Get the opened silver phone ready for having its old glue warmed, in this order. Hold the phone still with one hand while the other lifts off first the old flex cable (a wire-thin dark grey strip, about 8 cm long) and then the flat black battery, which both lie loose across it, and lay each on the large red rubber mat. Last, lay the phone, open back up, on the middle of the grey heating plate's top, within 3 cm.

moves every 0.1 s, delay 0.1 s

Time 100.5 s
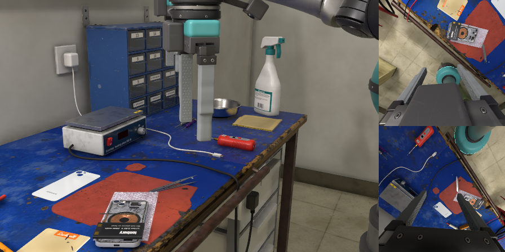C517 R490533466501600500527500404080e536483514 L500540382500600500473500596080e554489342

hold
R499502498499502499500 L498502501500501502500
R498505494499506498500 L494506503499502504500
R497510489498510497500 L488512504499503508500
R496514486497514496500 L482518507499504513500
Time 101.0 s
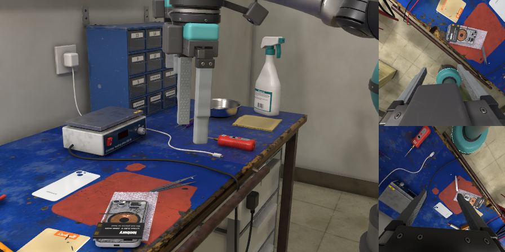C517 R489535463503600499519498402080e534483512 L498542383494600500476499597080e553491341

R495516484496516495500 L479521508498504515500
R495516483496517495500 L479521509498505516500
R495516483496517495500 L479520510498506516500
R495516483496517495500 L479520509498505516500
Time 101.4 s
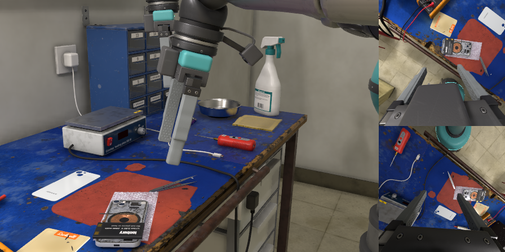C517 R487542456510599492493492401080e531486508 L488551386471596498483497598080e554496340

R494516482495517495500 L478520509498505516500
R494516482495517495500 L479520509498505516500
R495516482496517495500 L479520509498506516500
R495516483496517495500 L479520509498506516500
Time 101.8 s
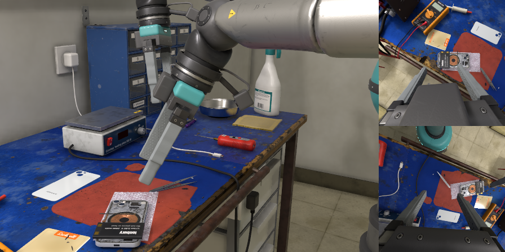C517 R485549449514597482468488406080e527489504 L479560390449586498491497600080e553502341

R494516483496517495500 L479519510498505516500e498516505
R493515483496517496500 L480519510498505516500e497516507
R494515483496517496500 L483516508498504513500e499516505
R494516483496517495500 L489512506499503510500
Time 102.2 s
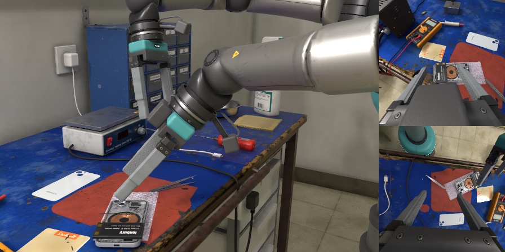C517 R482556441515595473444486418080e525493500 L471569394432573499499499600080e552510343

R493515482495516495500 L493505503499502506500
R494516482495516495500e495508492
R494516483496517495500e496507493
R493515483496517495500e496507492
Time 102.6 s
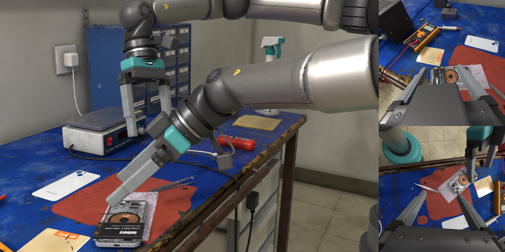C517 R480563434515592464424487436080e523496497 L469570395428569500500500600080e552512344

R493516482496517495500
R493516483496517495500
R493515483496517495500
R493515483496517496500
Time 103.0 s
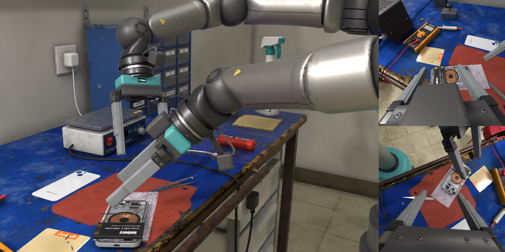C517 R477570426511589455410490458080e522501494 L469570395428570500500500600080e552512343

R493516483496517496500
R493516483496517495500
R493515483496517495500
R492515483496517495500
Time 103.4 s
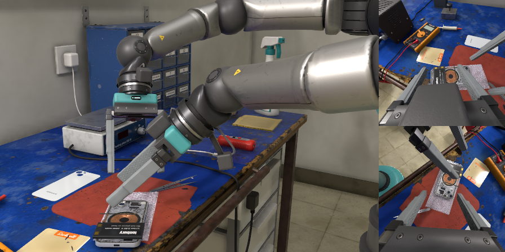C517 R474577419505585448402495483080e521505491 L469570395428570500500500600080e552512343

R493513486496514496500
R495511490497511497500
R497506493498507498500
hold
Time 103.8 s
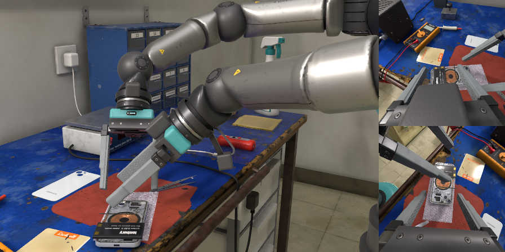C517 R472581414500583444400500500080e520508488 L469570395428570500500500600080e552512343

hold
hold
R500503500 L497503503500500500460
R500508500 L494506507500500500460
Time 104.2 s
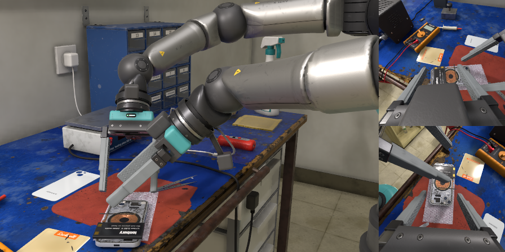C517 R471582414500583444400500500080e520509488 L468570395428570500500500600076e552512344

R500515499500501500500 L491509510500500500460
R500518499 L490509512500499500460
R500516499 L489510512500499500460
R499511500 L489511512500499500464
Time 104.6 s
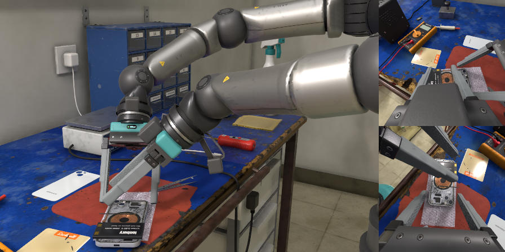C517 R471588413500583444400500501080e520513486 L464574400428570499499500600040e549515351

R500506500 L489511512
R500503500500500500483 L489510512
L491509510
L493507508
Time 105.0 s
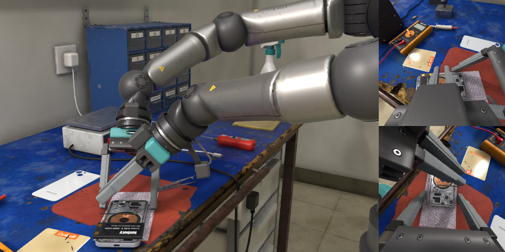C517 R472590413500583444400500501071e520514486 L460579405428570499499500600013e547519358

hold
L499501501
hold
R500502501500500500490
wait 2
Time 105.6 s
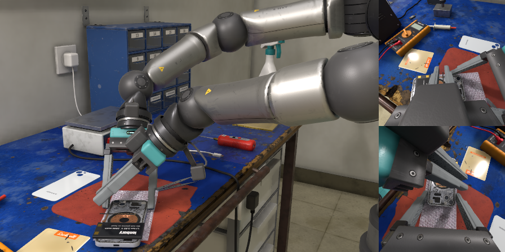C517 R471590413500583444400501501070e520514486 L459579406428570499499500600013e547519360

L500503500
L500506501
L500510501
L500512501e501504503
L500511500e501502502
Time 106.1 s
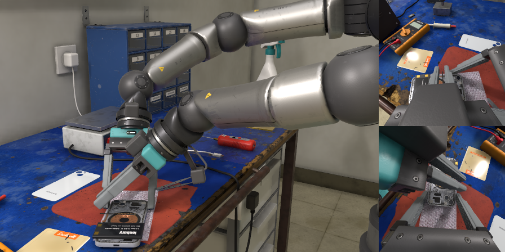C517 R471590413500583444400501501070e520514486 L459582406428570499499500600013e547521361

L500507500
L500504500500501500500
L500503500
L500502500500500500500
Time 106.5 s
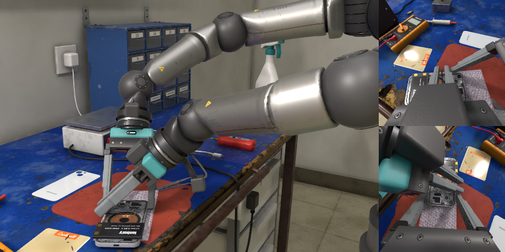C517 R471590413500583444400501501070e520514486 L459585406428569500500500600013e547522361

hold
L500500500
L500500500500500500487
hold
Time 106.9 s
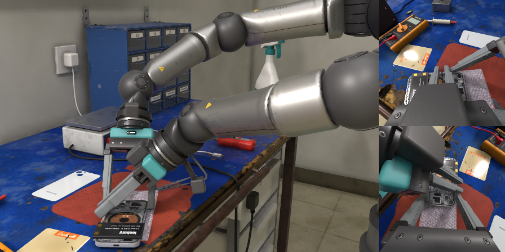C517 R471590413500583444400501501070e520514486 L459585406428569499499500600012e547522361

hold
hold
L500499500
L500495500
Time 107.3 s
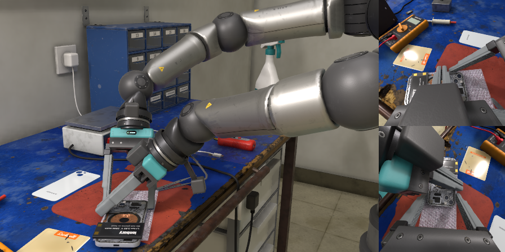C517 R471590413500583444400501501070e520514486 L459585406428569499499500600002e547522361

L499491500
L499489500
L500489500
L500493499
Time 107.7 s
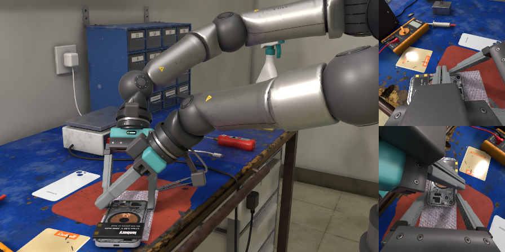C517 R471590413500583444400501501070e520514486 L459581406428569499499500600002e547520360

hold
hold
L505500500500499500500
L511500499500497500500
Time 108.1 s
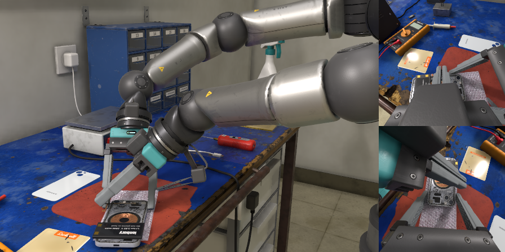C517 R471590413500583444400501501070e520514486 L460580406428569499499500600002e547520359

L522500498500494500500
L532500496500491500500e504501489
L543500495500488500500e505502488
L549500495500485500500e506506491
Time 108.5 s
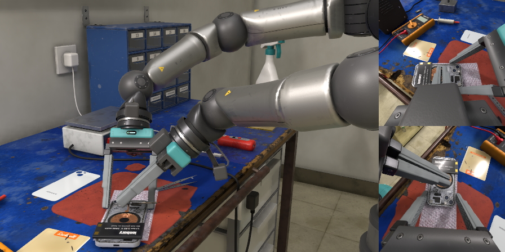C517 R471590413500583444400501501070e520514486 L473580404429569490486500599002e549520355

L550501499500484500500e504510499
L544501506500483500500e499512513
L526502521500483499500e492512534
L506502535500483499500
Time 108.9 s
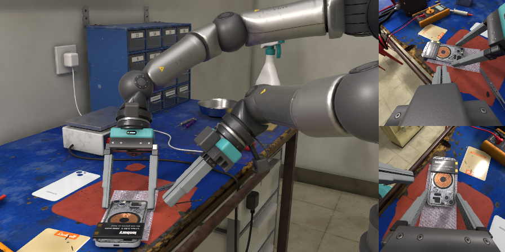C517 R471590413500583444400500501070e520514486 L490581407433569474463500593002e549525360

L492503544500484500500
L486504543500487500500
L488508534500490500500
L492512523500494500500
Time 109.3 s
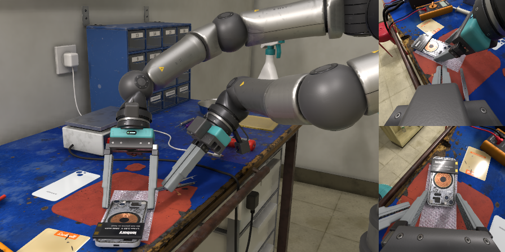C517 R471590413500583444400501501070e520514486 L486583424440569460445500583002e547529387

L495513512
L497512504
L499509500500500500500
hold
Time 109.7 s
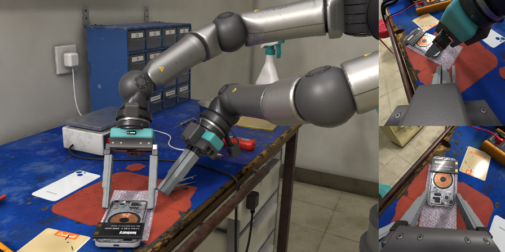C517 R471590413500583444400501501070e520514486 L485588428441569459443500582002e549531393

L500501500
hold
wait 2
L500500500500500500511
hold
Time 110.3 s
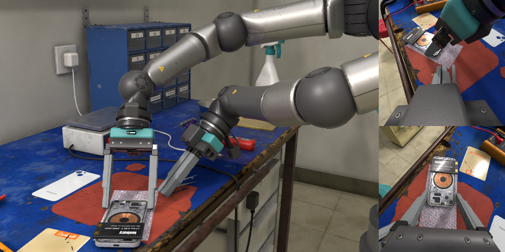C517 R471590413500583444400501501070e520514486 L485588428441569459443500582002e549531393

hold
hold
L500498500
L500494500
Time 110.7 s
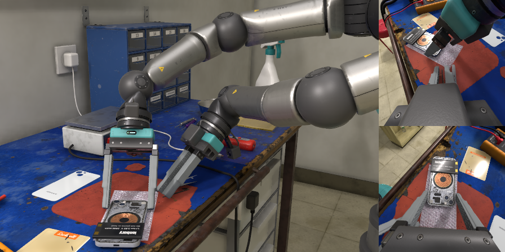C517 R471590413500583444400501501070e520514486 L485587428441569459443500582013e549531393

L501488497500501500500e495492491
L505483491500503500500e493490479
L510484481500506501500e494493463
L517491471500510502500e498496447
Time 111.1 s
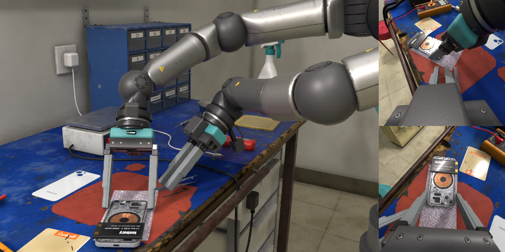C517 R471590413500583444400501501070e520514486 L488581424438569462447500585013e546528384

L521496462499513502500
L521497459499515502500
L510498461499516502540
L492498465499517502540
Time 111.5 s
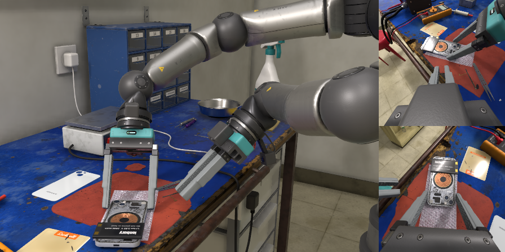C517 R471590413500583444400500501070e520514486 L495580407429566475467499594014e550526357

L476499471499517502540e513481458
L464500476499516502534e510483471
L461500480499514502500e507486481
L466500484499511501500
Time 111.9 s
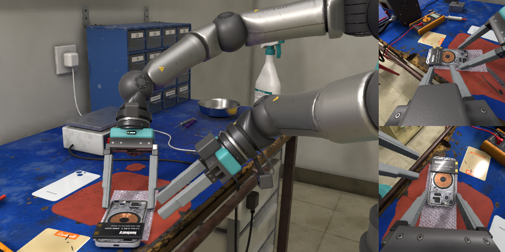C517 R471590413500583444400501501070e520514486 L482579396423564492489500599050e554519343

L475500489500508501500
L484500492500506501500
L491500495
L496500499500501500500
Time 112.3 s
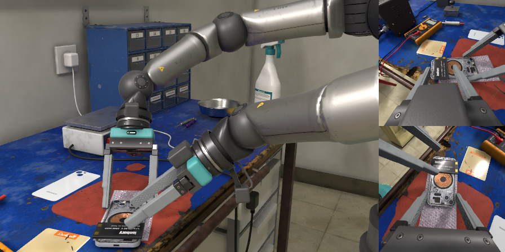C517 R471590413500583444400500501070e520514486 L474579392422563499498500600057e556517341

hold
hold
hold
L500506500
L499511499
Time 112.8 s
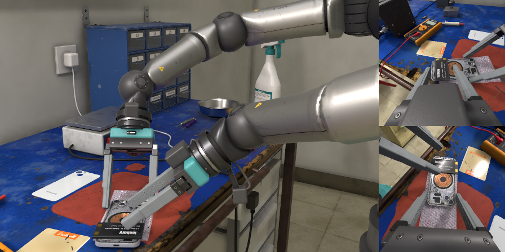C517 R471590413500583444400501501070e520514486 L474579392422563499499500600057e555518341

L499513499
L500512500
L500509500
L499504500500499500500
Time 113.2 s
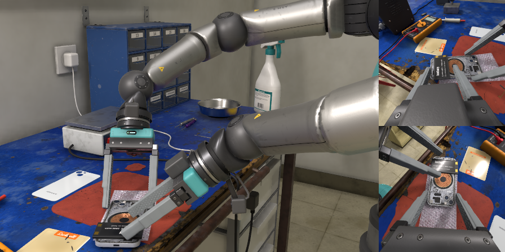C517 R471590413500583444400501501070e520514486 L473585392422563499499500600057e556521342

L500501500
hold
hold
L500500500500500500482
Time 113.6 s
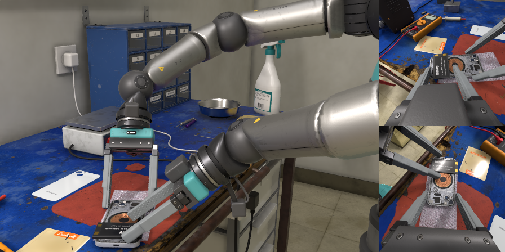C517 R471590413500583444400501501070e520514486 L473585392422563498498500600057e556521342

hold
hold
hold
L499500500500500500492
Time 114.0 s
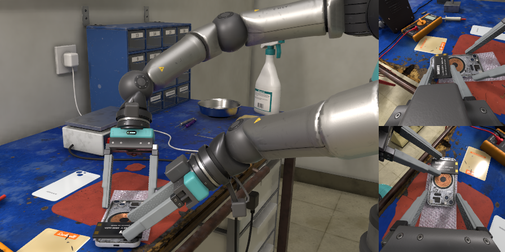C517 R471590413500583444400501501070e520514486 L473585392422563498498500600043e556521342

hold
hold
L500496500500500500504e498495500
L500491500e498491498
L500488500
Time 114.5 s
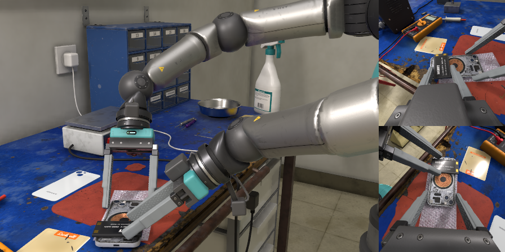C517 R471590413500582443400501501070e520514486 L473583392422563498498500600043e555519342

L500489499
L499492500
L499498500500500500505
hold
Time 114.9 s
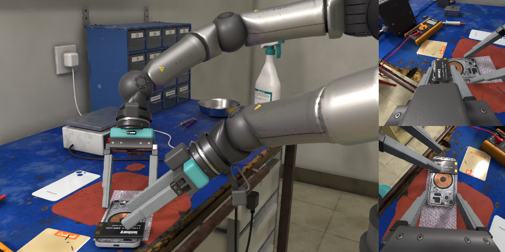C517 R471590413500582443400501501070e520514486 L473580392422563498498500600044e555517341

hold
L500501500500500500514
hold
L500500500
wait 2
